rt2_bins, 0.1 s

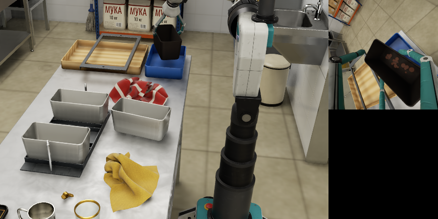R 368 -562 188, 18 -54 -82, -27 77 -57, 116, tips 0 -70 199, 55 27 200, -55 26 200. Base. Camera 173 1416 926, 8 -85 -51, -99 -11 3

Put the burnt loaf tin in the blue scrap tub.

0 128 129 119 129 126 127 108 128 128 128 128 128 128 128 128 128 128 128 128
